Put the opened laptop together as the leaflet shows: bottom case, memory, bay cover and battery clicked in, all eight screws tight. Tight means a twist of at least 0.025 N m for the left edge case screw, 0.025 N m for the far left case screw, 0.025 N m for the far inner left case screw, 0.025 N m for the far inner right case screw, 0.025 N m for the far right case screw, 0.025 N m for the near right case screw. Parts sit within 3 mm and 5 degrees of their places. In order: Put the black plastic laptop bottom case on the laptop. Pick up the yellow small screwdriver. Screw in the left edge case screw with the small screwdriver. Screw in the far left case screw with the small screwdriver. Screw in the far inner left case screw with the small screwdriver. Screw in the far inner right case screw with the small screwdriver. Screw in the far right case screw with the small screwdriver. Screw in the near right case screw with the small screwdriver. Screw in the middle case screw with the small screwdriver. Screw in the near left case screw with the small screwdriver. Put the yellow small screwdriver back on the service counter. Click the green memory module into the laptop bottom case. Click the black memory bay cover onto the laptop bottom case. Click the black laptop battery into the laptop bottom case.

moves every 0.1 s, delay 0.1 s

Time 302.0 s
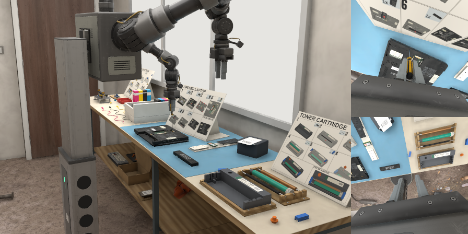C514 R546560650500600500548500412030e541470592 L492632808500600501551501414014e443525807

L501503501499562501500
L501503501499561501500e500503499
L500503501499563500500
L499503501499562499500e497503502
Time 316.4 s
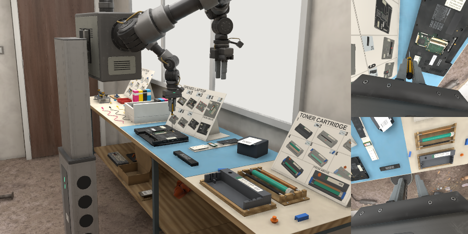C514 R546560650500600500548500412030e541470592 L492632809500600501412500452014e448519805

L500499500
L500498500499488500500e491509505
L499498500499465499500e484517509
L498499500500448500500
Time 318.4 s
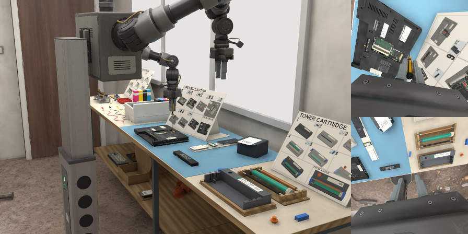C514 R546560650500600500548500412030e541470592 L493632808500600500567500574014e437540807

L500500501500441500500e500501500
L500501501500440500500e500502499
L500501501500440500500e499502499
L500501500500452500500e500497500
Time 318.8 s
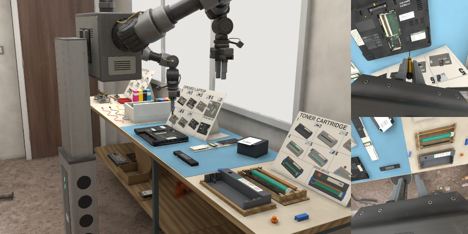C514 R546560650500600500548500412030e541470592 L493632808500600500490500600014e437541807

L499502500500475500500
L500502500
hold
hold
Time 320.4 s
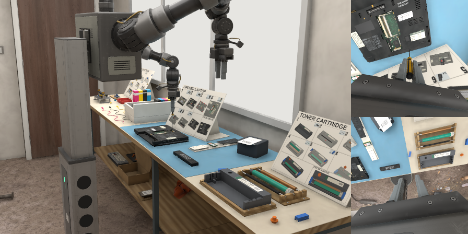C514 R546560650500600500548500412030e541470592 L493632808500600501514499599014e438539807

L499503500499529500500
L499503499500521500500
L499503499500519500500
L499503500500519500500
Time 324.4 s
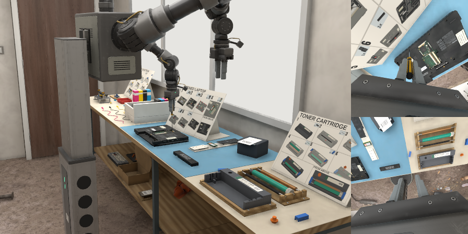C514 R546560650500600500548500412030e541470592 L492632809500600500447500415014e446522806

L500503500500552500500
L501503500499535501500
L501503500499516501500
hold
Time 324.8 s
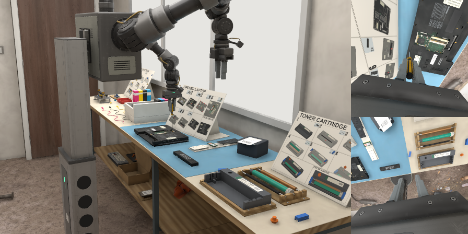C514 R546560650500600500548500412030e541470592 L492632809500600500410500457014e449518805

hold
L500501500
L500498499500497500500e495504503
L501498498500477500500e485516507
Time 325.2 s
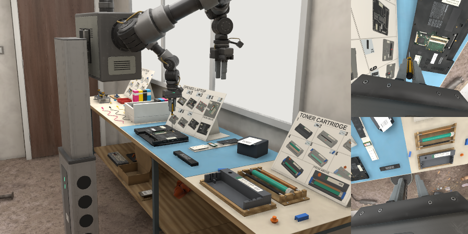C514 R546560650500600500548500412030e541470592 L492632809500600500409500458014e449518804

L500499499500455500500e480525509
L498500499500442499500
L498500499500440499500
L500499499500439500500
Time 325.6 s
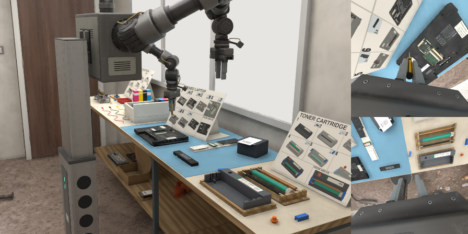C514 R546560650500600500548500412030e541470592 L492632808500600500451500413014e443526807

L500500499500440500500
L501500499500439500500
L500500500500439500500
L500500500500440500500
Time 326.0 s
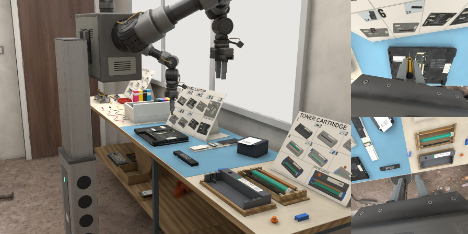C514 R546560650500600500548500412030e541470592 L492632808500600500534500406014e440531808

L500500500500440500500e496509499
L501500499500439500500e498507498
L501500499500440500500
L501501499500439500500
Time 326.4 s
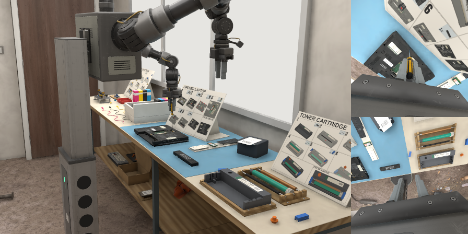C514 R546560650500600500548500412030e541470592 L492632808500600500593500463014e439535808

L501500500500439500500e497508499
L501499501500439500500
L500500500500439500500
L500500500500440500500
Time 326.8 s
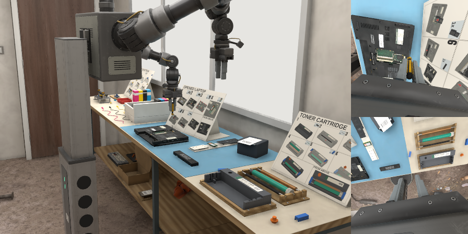C514 R546560650500600500548500412030e541470592 L493632808500600500589500545014e438538807

L500500500500439500500e500504499
L501500501500440500500
L500501501500439500500e501499500
L500501500500439500500
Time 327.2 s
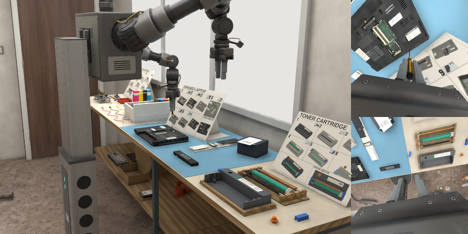C514 R546560650500600500548500412030e541470592 L493632808500600500525500597014e437541807

L500500500500443500500e499500500
L500501500500462500500
L500502500
L499503500500497500500
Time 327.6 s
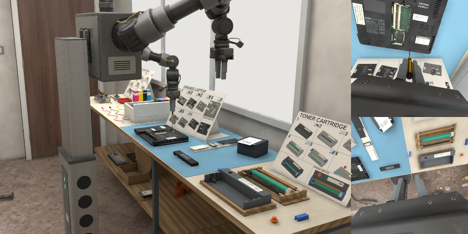C514 R546560650500600500548500412030e541470592 L493632809500600500461500592014e437542806

L499502500
hold
hold
hold
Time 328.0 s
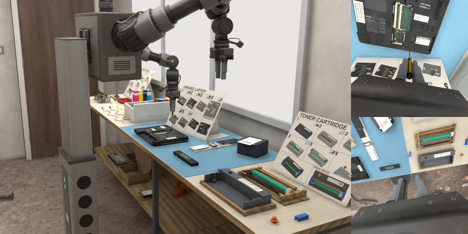C514 R546560650500600500548500412030e541470592 L493632809500600501460500592014e437542806

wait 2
L499503500500502500500
L499503500500507500500
L499503499500515500500
L499504499500525500500
L500504500499535501500
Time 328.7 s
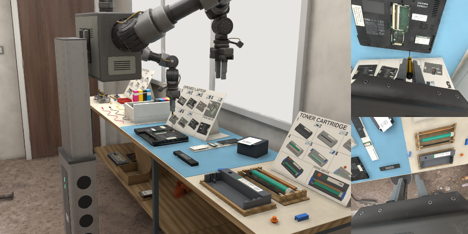C514 R546560650500600500548500412030e541470592 L493632808500600501469499595014e437542807

L500503500499544501500
L500503499500551501500
L499504499500553500500
L499504499500553500500
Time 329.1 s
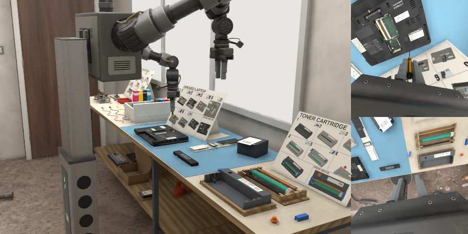C514 R546560650500600500548500412030e541470592 L493632808500600500525500597014e438539807

L499503500500542500500
L499503500500529500500
L499503500500521500500
L499504500500519500500
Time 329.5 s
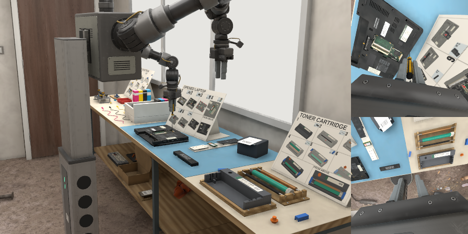C514 R546560650500600500548500412030e541470592 L493632808500600500574500567014e439537807

L499504500500519500500
L500503500500519500500
L501503500500526501500
L500503500500539501500
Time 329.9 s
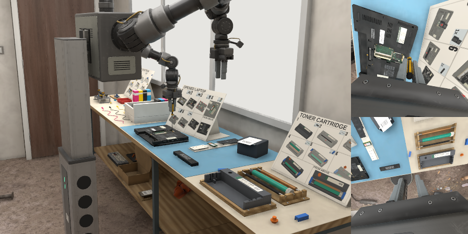C514 R546560650500600500548500412030e541470592 L493632808500600501589499546014e439536808

L499503500500549500500
L499504501499554500500
L499503500500550500500
L500503500500537500500
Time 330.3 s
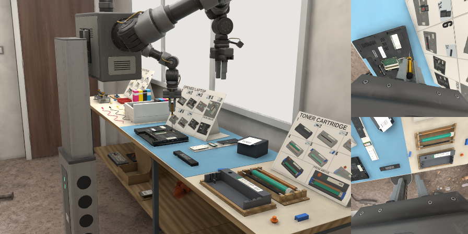C514 R546560650500600500548500412030e541470592 L493632808500600500599500487014e440533808

L500503500500525500500
L500503501499520500500
L499504501499519499500
L499503500500518499500
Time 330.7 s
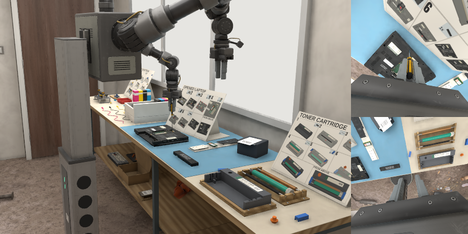C514 R546560650500600500548500412030e541470592 L492633808499600501586501448014e441531807

L500503500500520500500
L500503500500532500500
L500504501499544500500
L500504500500540500500
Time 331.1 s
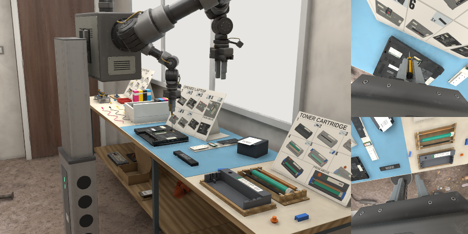C514 R546560650500600500548500412030e541470592 L492633808500600501565500424014e441529808

L500503500500529500500
L500503499500521500500
L500503500499519500500
L500503500499519500500
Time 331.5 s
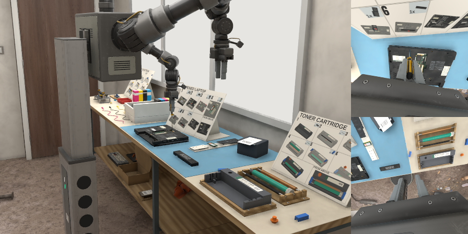C514 R546560650500600500548500412030e541470592 L492633808500600501527501404014e443527807

L500503500499519500500
L500503501499518500500
L500503501499518500500
L500503499500518500500
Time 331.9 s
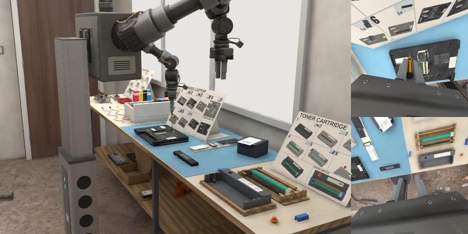C514 R546560650500600500548500412030e541470592 L492633808500600501502501400014e444526807

L500503499500519500500
L500503499500519500500
L500503500499519500500
L500503500499523500500
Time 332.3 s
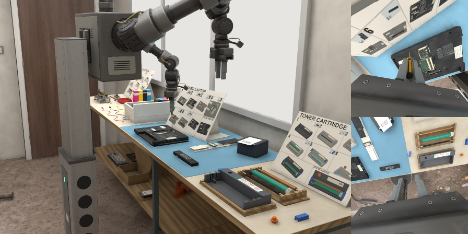C514 R546560650500600500548500412030e541470592 L492633808500600501477501403014e444524807

L500504501499536500500
L501503501499548500500
L501503500500554500500
L501503499500550500500
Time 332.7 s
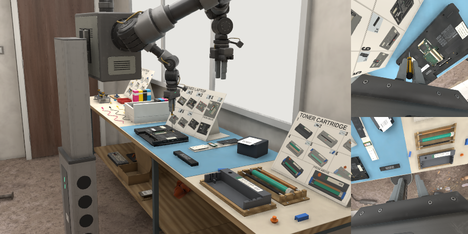C514 R546560650500600500548500412030e541470592 L492633809500600500436500423014e446522806

L500503499500531500500
L500503500499513500500
hold
hold
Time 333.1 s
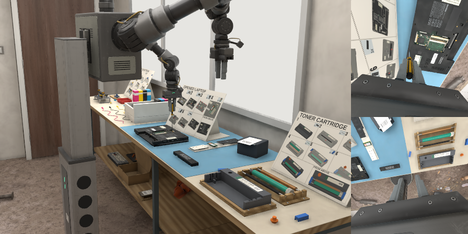C514 R546560650500600500548500412030e541470592 L492633809500600501409500459014e448519805

hold
L500501500
L500498499500496500500e495504503
L500498498500476500500e487513506
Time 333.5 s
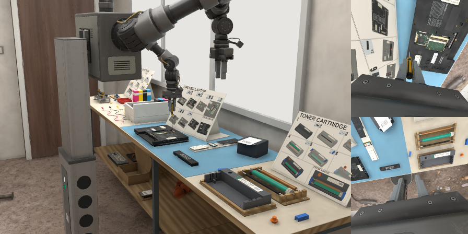C514 R546560650500600500548500412030e541470592 L492633809500600501408500460014e448519805

L499498500499454500500
L499500501499442500500
L499500499500440499500
L500500498501439500500
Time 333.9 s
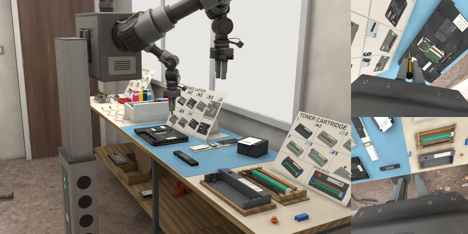C514 R546560650500600500548500412030e541470592 L492632809500600500441500419014e444525807

L500499499500439500500
L501500499500439500500
L500500499500439500500
L500500500500438500500
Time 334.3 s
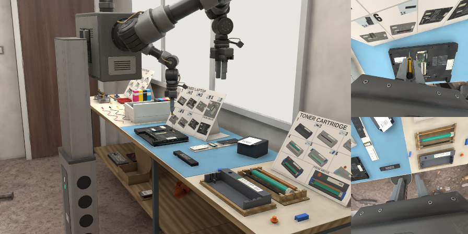C514 R546560650500600500548500412030e541470592 L492632808500600500522500403014e441530808

L500500500500440500500
L501500499500439500500e498508499
L501500499500439500500
L501500499500439500500
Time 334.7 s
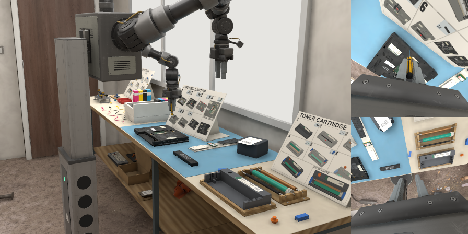C514 R546560650500600500548500412030e541470592 L492632808500600500589500454014e439535808

L501500500500439500500
L500500500500440500500
L500500500500439500500e499508498
L500500501500439500500
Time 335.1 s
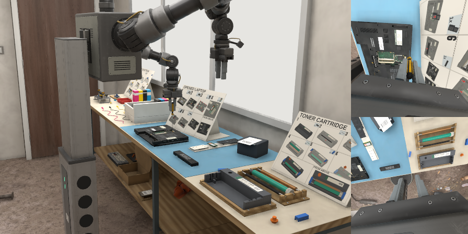C514 R546560650500600500548500412030e541470592 L493632808500600500593500537014e437539807

L501500500500439500500e499503499
L501501500500439500500
L501500501500439500500e501502499
L500500501500438500500e501499500
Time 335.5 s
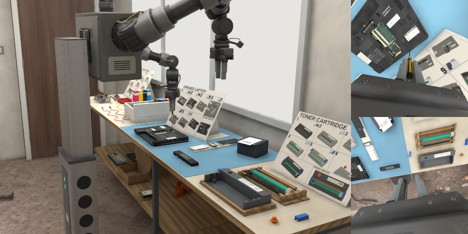C514 R546560650500600500548500412030e541470592 L493632808500600500533500594014e437541807

L500501501500443500500
L500502500500463500500e500501499
L499502500
L499502500500497500500
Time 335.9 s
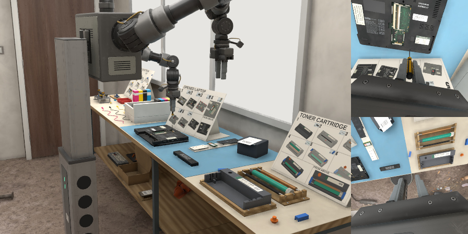C514 R546560650500600500548500412030e541470592 L493633809500600500460500592014e437542806

hold
hold
hold
L500502500
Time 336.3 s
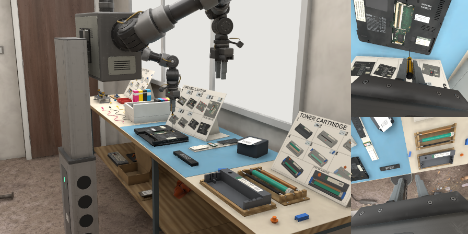C514 R546560650500600500548500412030e541470592 L493633809500600501457499590014e437541806

hold
L499503499500504500500
L499503499500511500500
L499503500499520500500
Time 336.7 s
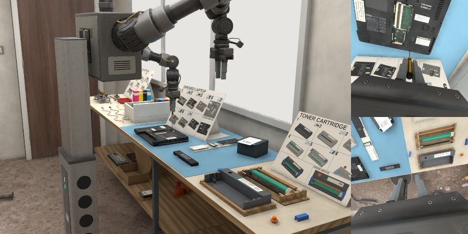C514 R546560650500600500548500412030e541470592 L493633809500600501459499591014e437541806

L499503500499530500500
L501503500499539501500
L500503499500548501500
L499503499500552500500
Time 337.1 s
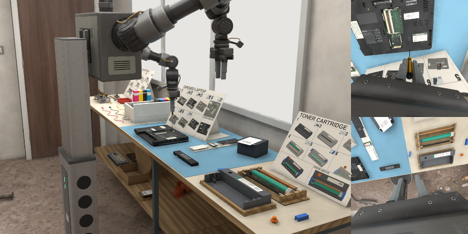C514 R546560650500600500548500412030e541470592 L493633808500600500496500600014e438540807

L499503499500554500500
L499503499500549500500
L499503500500536500500
L499504500500525500500
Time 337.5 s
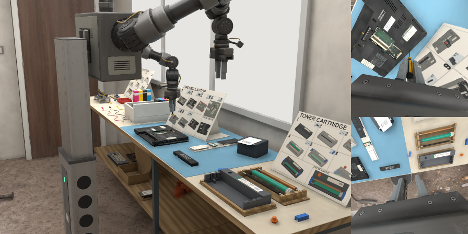C514 R546560650500600500548500412030e541470592 L493633808500600500561500579014e439537807

L501503500500520501500
L501503500500519501500
L500503500500518500500
L499503500500520499500
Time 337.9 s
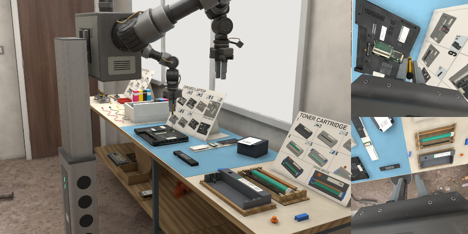C514 R546560650500600500548500412030e541470592 L493633808499600501583500556014e440536807

L499504499500532500500
L499503501499544500500
L499503501499540500500
L499503500500529500500
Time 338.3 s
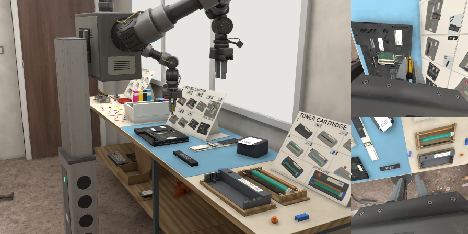C514 R546560650500600500548500412030e541470592 L493633808500600501598500518014e440534807

L500503500500521500500
L500500500500493500500
hold
hold
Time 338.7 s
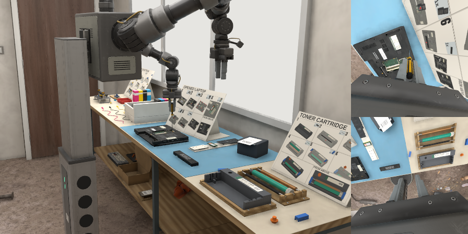C514 R546560650500600500548500412030e541470592 L493633808500600500600500496014e440533808

hold
hold
L501501500
L501502500
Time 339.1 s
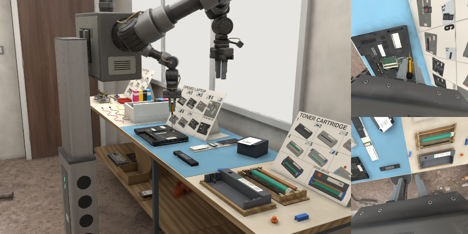C514 R546560650500600500548500412030e541470592 L493633808500600500600500504014e440533808

L500503501500502500500
L500503502499505500500
L500503500500510500500
L500503501500515500500
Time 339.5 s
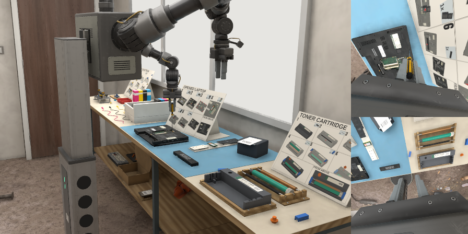C514 R546560650500600500548500412030e541470592 L493633808500600499600500499014e440533807

L499503501500520499500
L499503501500525499500
L500500501500496500500
hold
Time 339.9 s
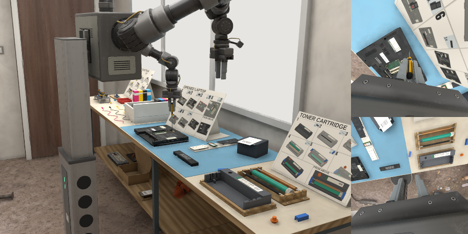C514 R546560650500600500548500412030e541470592 L492633808500600500597500474014e440532808

hold
hold
hold
L501497498
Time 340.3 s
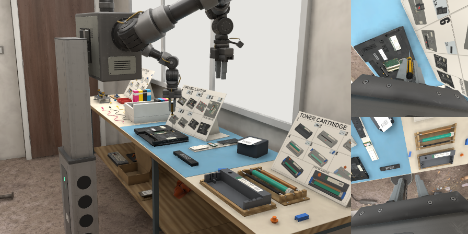C514 R546560650500600500548500412030e541470592 L493633808500600499599500488014e440533808

L503493494501498500500
L507488489500493500500
L510485482500488500500
L515484474500482500500
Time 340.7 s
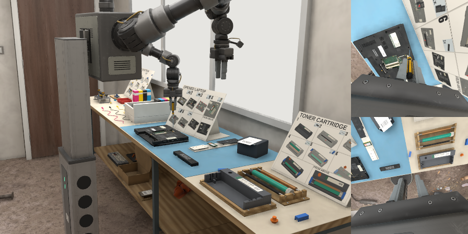C514 R546560650500600500548500412030e541470592 L494629805500600500600500494014e441532808

L519485466501475500500
L523488459500468500500
L526491454500461500500e532498480
L528496451500457500500e537496475
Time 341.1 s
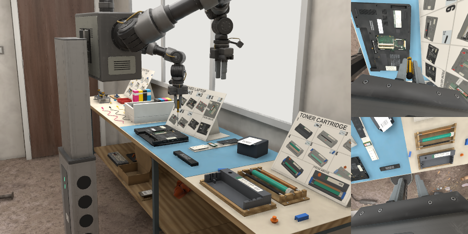C514 R546560650500600500548500412030e541470592 L502624791500600500595500532014e447532804

L529498451500454500500e536497472
L529500449500453500500e536499468
L529500450500453500500e535500465
L529500450500454500500e534500462
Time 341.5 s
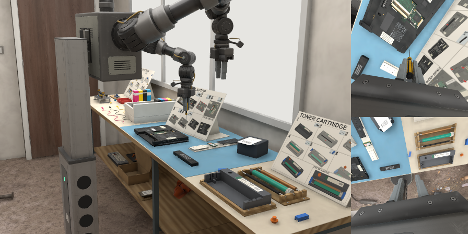C514 R546560650500600500548500412030e541470592 L514623771500600501557499582014e461531793

L529500451500453500500e531502460
L527502453500455499500e530503459
L526504455500459499500e525505459
L523507459500467499500
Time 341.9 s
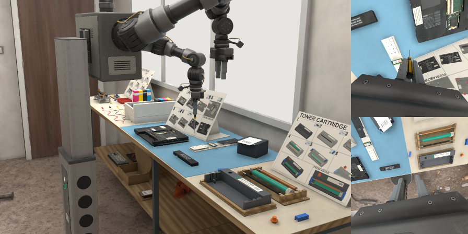C514 R546560650500600500548500412030e541470592 L526624751500600501497499600014e475531777

L522510463500473500500
L518513470500482500500
L514515475500489499500
L510515482500495499500
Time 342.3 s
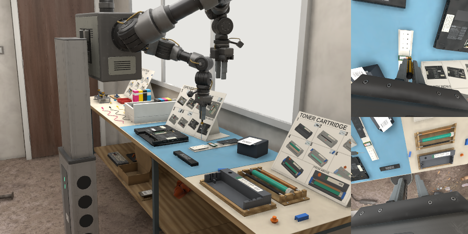C514 R546560650500600500548500412030e541470592 L534628737499600501464499593014e482536759

L507512487500498499500
L504509492
L503506495
L502503498
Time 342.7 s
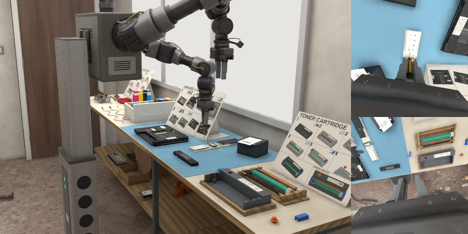C514 R546560650500600500548500412030e541470592 L537633732500600501461499592014e484540750

hold
hold
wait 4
L501500501
L502501501
